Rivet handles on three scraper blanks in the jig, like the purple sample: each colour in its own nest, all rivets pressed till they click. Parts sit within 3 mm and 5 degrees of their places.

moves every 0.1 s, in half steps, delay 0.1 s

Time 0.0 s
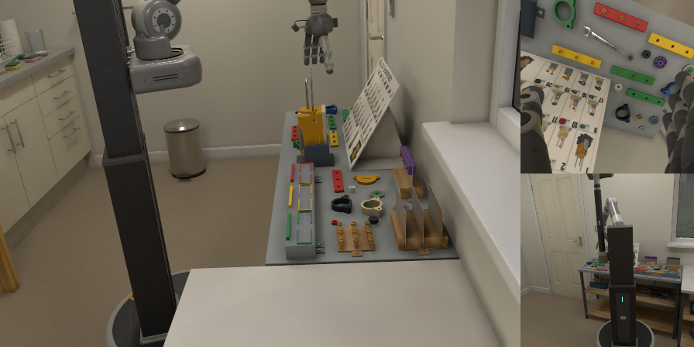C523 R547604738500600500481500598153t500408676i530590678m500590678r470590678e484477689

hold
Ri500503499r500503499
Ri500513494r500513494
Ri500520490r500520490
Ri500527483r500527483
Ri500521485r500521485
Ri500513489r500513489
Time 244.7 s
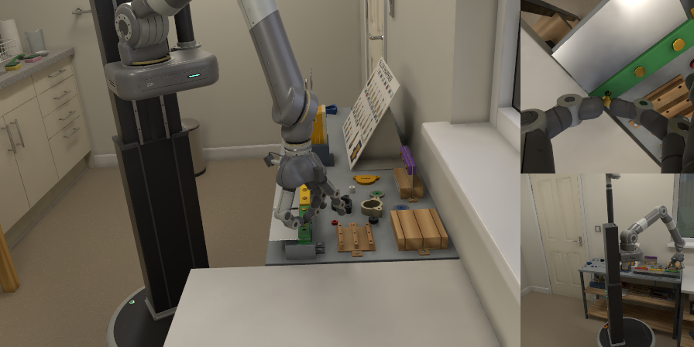C523 R511649528501600500573499568006t500484658i530601674m500513660r470601674e480499576

R500510500498500502500
R500520502496500504500
R502518502
R502510500
hold
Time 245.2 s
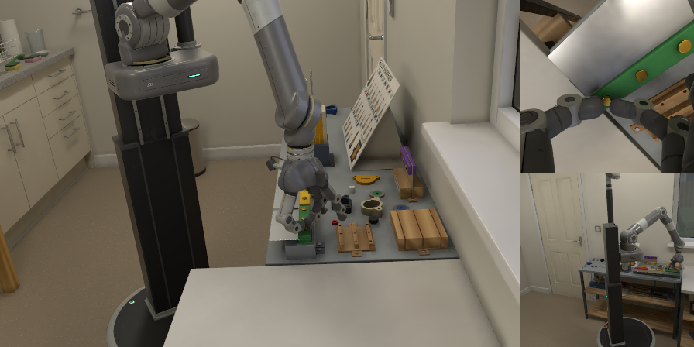C523 R511653529498600499573502568006t500484658i530601674m500513660r470601674e482502577

hold
R500500500
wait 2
R500502500
Rt500502499m500496498
Rt500501500m500499500
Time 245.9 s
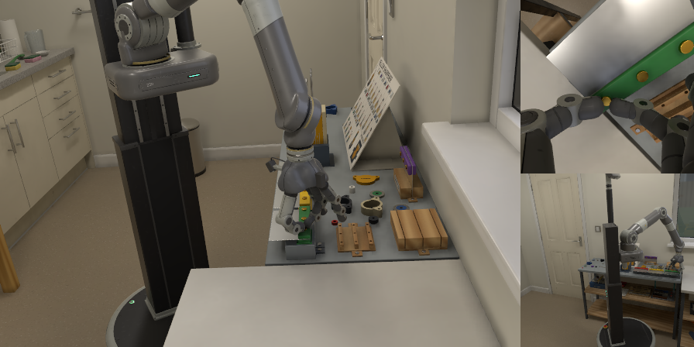C523 R511653529499600499573502568006t500484658i530601674m500513660r470601674e483503577

Rt500499500m500501500
Rt500497500m500502500
Rt500496500m500504500
Ri500511494m500505500r500511494
Ri500516490r500516490
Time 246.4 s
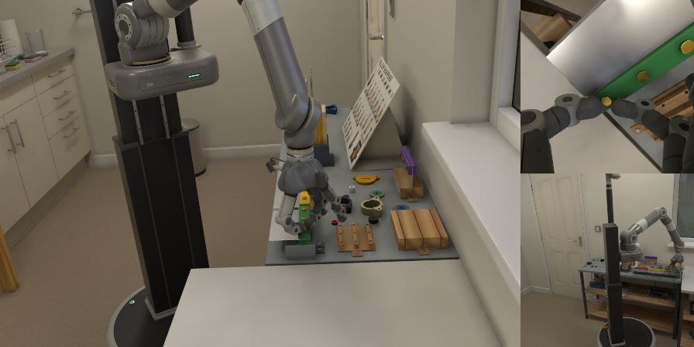C523 R511653528499600499573502568011t500481658i530601673m500515660r470601673e483503577

Ri500516489r500516489
Ri500512491r500512491
R500492500i500509493r500509493
R500482500i500506495r500506495
R500472500
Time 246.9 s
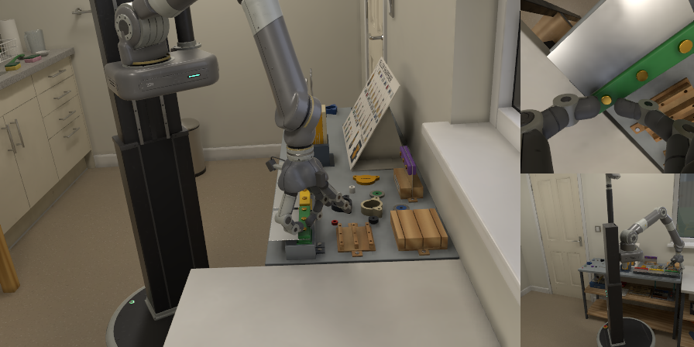C523 R511653528499600499573502568015t500480658i530622660m500518660r470622660e482502577

R500466500
R498464500i500501499
R498470500
R500484500
R500496500
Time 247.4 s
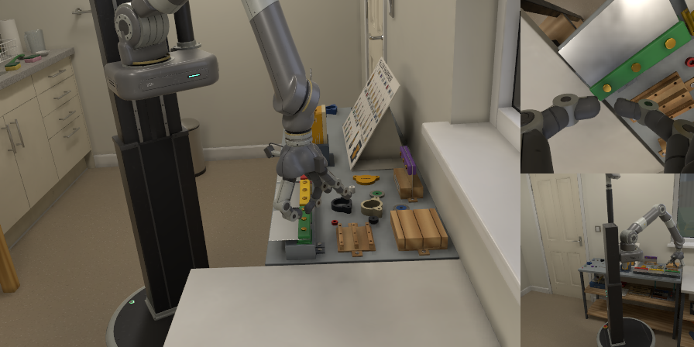C523 R511644529499600498573502568015t500480658i530623658m500518660r470624657e480496579

Ri500502498
hold
Ri500501499
Rt500510505i500489509m500495503r500486511
Rt500531510i500456526m500496518r500453528
Rt500550507i500421531m500500526r500418532
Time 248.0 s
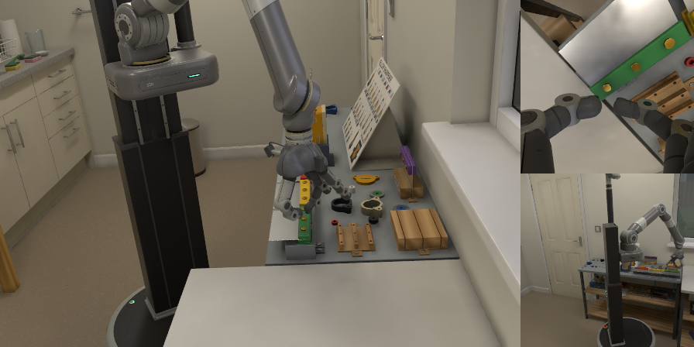C523 R511644529499600499573502568009t500484661i530616664m500516663r470616664e480495580

Rt500559492i500411521m500495521r500409520
Rt500545487i500436507r500439507
R500498500t500531484i500468499m500483501r500469499
Rt500520486i500485498m500486500r500483498
Rt500512490i500488495m500475495r500487495
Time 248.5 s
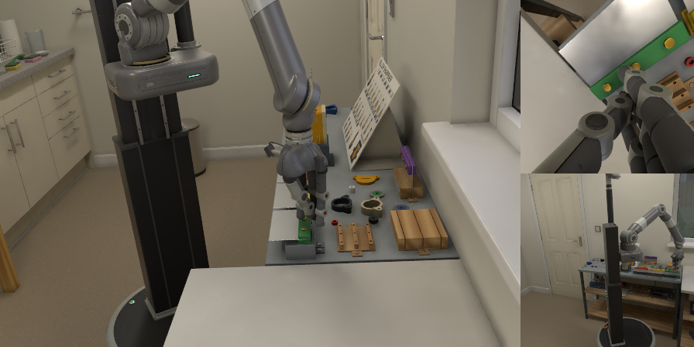C523 R511644529499600499573502568000t500525674i530520690m500541692r470521691e480495580

Rt500501495i500487482m500469481r500487482
Rt500484499i500492460m500473458r500493460
Rt500478501i500506451m500480448r500507451
Rt500475504i500512464m500481457r500513464
Rt500478508m500482466r500511483
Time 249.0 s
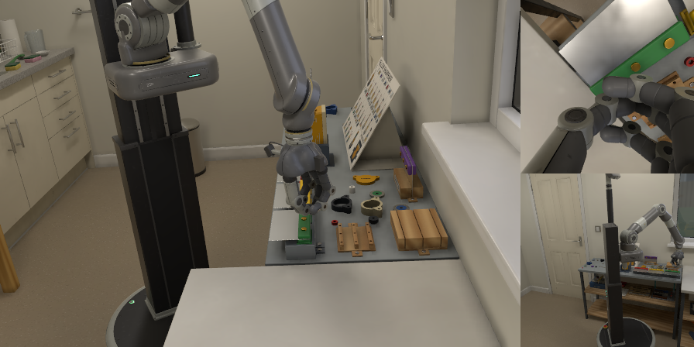C523 R511644529499600499573502568000t500513670i530507643m500530659r470506643e480495580

Rt500489502i500505494m500496487r500505494
Rt500495502m500499495
R502498500m500499497
R510484507500506500500t500500501m500498498
R519468513500510500500t500501501
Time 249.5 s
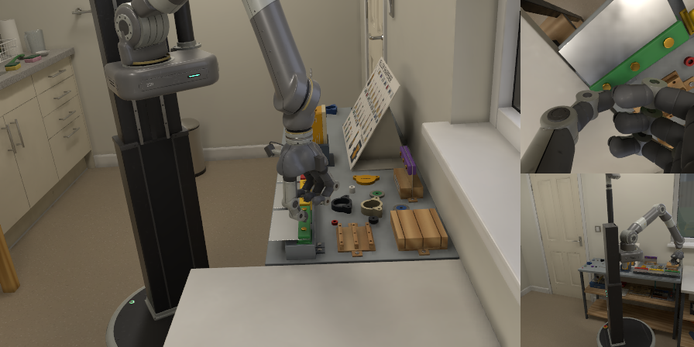C523 R511643529499600499573502568000t500498675i530514632m500517635r470514632e480495580

R517456509500514500500m500499499
R508456503502516498500m500499499
R489474489502514498500t500501500
R473500480502512500500e493500492
R475532484500514500500t500501500m500499499
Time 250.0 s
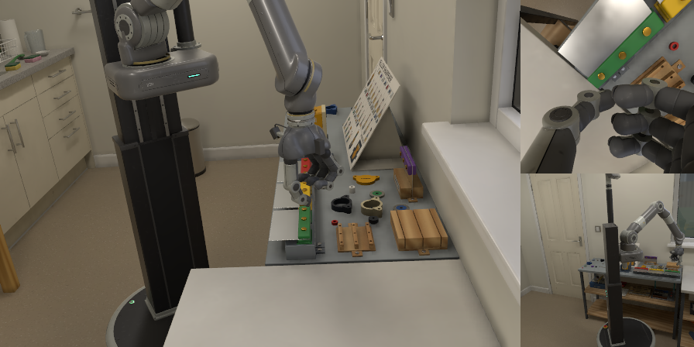C523 R512634529500600499582501558000t500499675i530514632m500516633r470514632e479489584

R486556493500514500500
R494556498500510500500
R498542498500504498500
R498528500
R498524500
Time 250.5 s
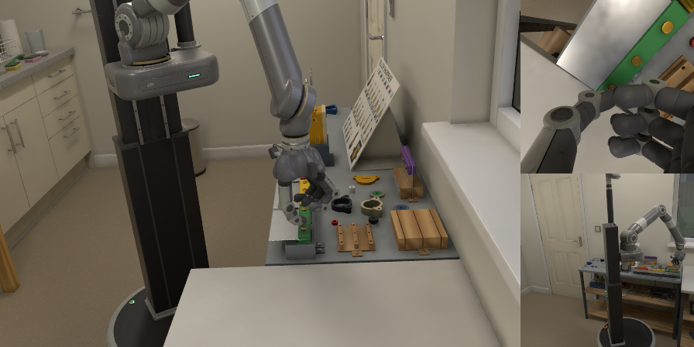C523 R509646527500600500586500550000t500499675i530514632m500515632r470514632e481497579

R498528500
R498532500t500500501
R500532502t500499502
R506524504t500498503
R510502507t500494505
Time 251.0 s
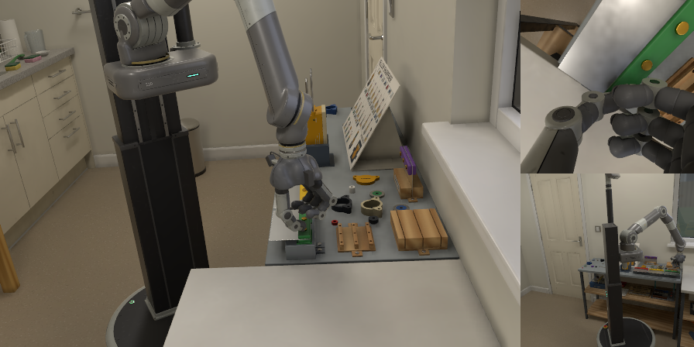C523 R508650526500600500586500550000t500505671i530514632m500515632r470514632e481500576

R513480513t500493506
R510474529t500495505
R505476548t500498502
R504492556e514478535
R505508552t500501499
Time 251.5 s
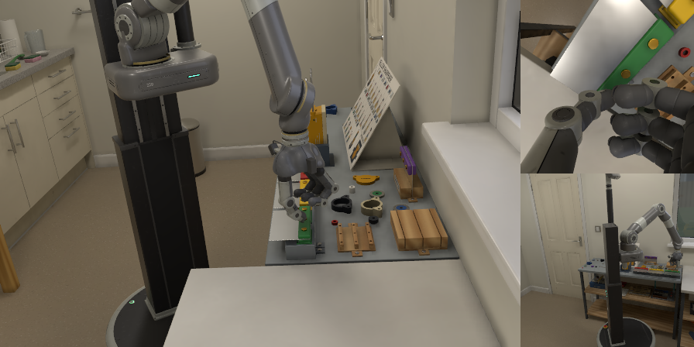C523 R510645534500600500586500550000t500499677i530514632m500515632r470514632e481495581

R504518532
R501520508
R496528498
R496534498
R500532502
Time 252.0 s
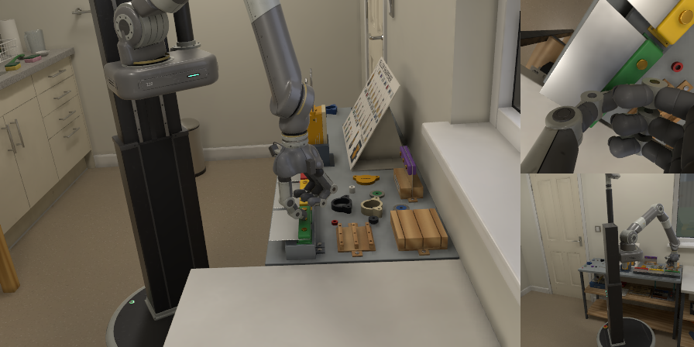C523 R510649539500600499586500550000t500504673i530514632m500515632r470514632e484495584

R506524504
R510502507
R513480511t500492506
R510474529t500493505
R505476548t500497502
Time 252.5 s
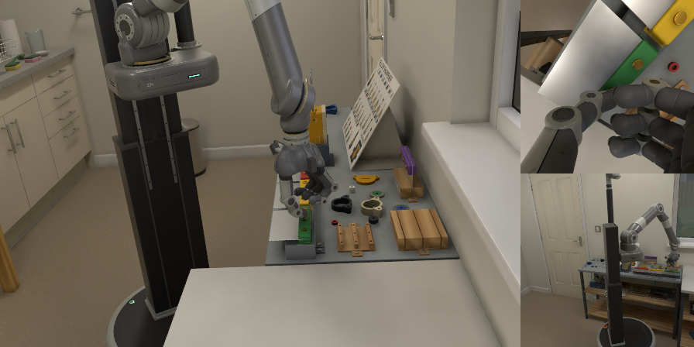C523 R511647541500600500586500550000t500500676i530514632m500515632r470514632e483494584

R504492556t500501500
R505510552
R504518530
R501520508
R498528498
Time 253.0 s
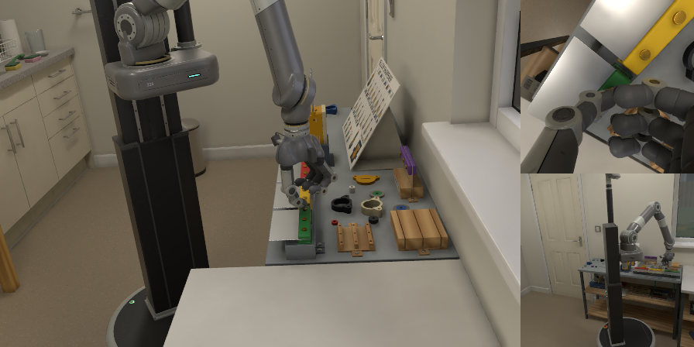C523 R512648552500600499586500550000t500500676i530514632m500515632r470514632e485491590

R498536498t500499500
R502534500
R506524504
R512502507
R513482509t500494506e506488524
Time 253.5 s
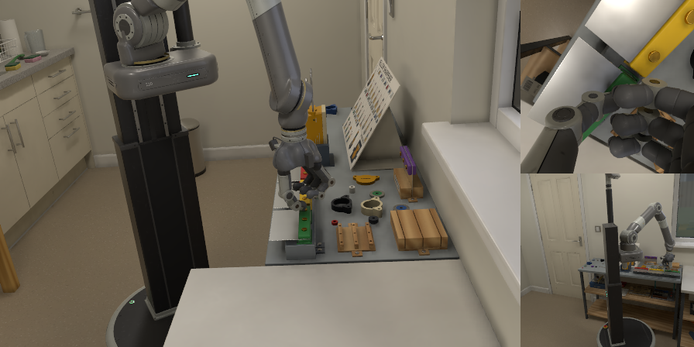C523 R510650551501600500586500550000t500505671i530514632m500515632r470514632e485493588

R508484505t500494504
R500490500t500498502
R498496496500502500500t500501500
Rt500501499
R500498506t500501499
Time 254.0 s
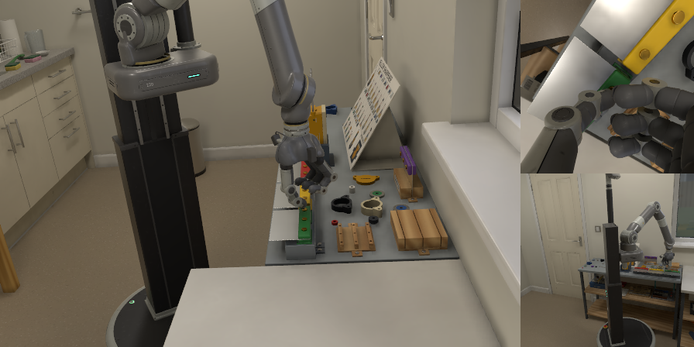C523 R512647552500600500587500550000t500499677i530514632m500515632r470514632e485491591

R502492532
R506486558
R506494570
R504510566
R502518538
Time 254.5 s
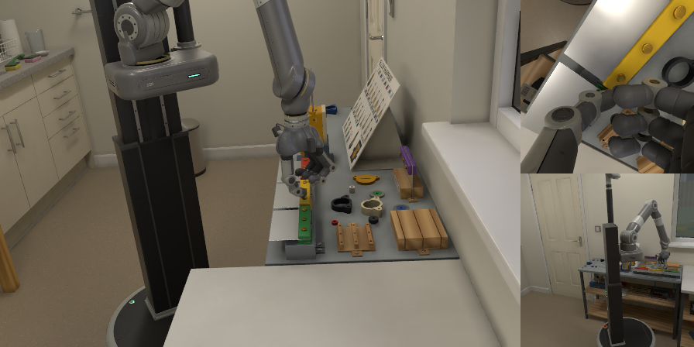C523 R513645565500600500587500550000t500500676i530514632m500515632r470514632e486487597

R501522510
R498528500
R498534498
R502532500
R506524504t500496504
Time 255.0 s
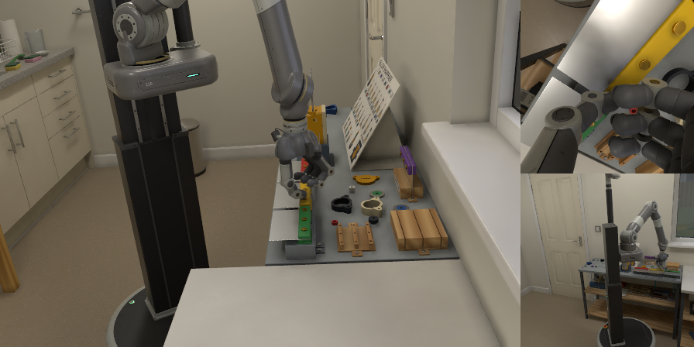C523 R512649567500600500587500549000t500504672i530514632m500515632r470514632e488489597

R510502505
R513480511t500494506
R510474529t500495505
R503476546t500498502
R501494554t500500499
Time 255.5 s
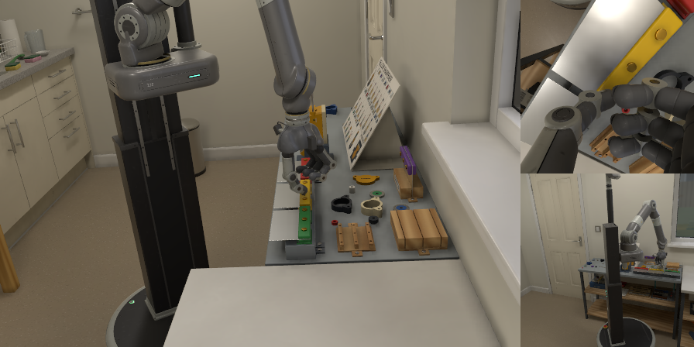C523 R514646572500600500587500550000t500499677i530514632m500515632r470514632e487486600

R505510550t500501499e516502533
R504518530t500501499
R501520510
R498528500
R498534498
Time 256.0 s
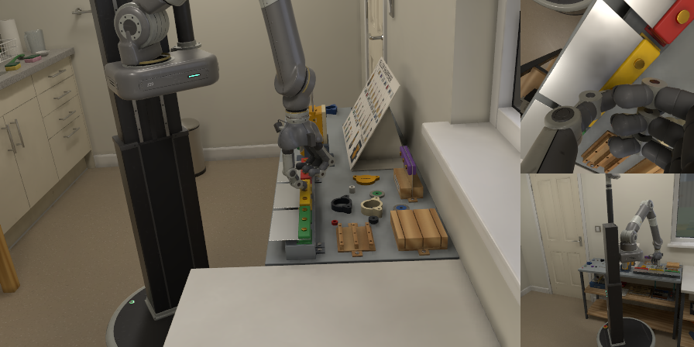C523 R514648580500600500587500550000t500501675i530514632m500515632r470514632e490487606

R502532500
R506524504t500497503
R510502505t500495505
R513480511t500494506
R510474529t500495505
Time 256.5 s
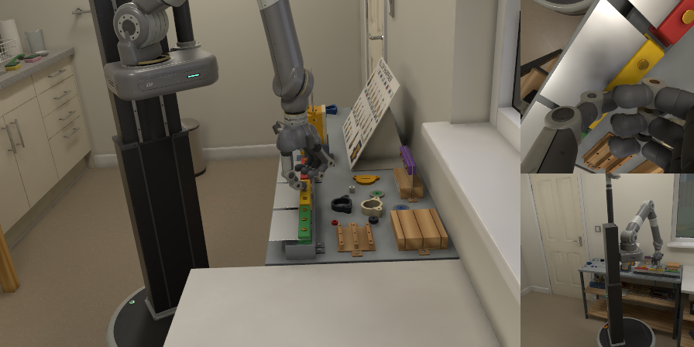C523 R513649580501600500587499550000t500503673i530514632m500515632r470514632e489487604

R503478546t500498502
R505492552t500500499
R507510550t500501499
R504518532t500501499
R499520510
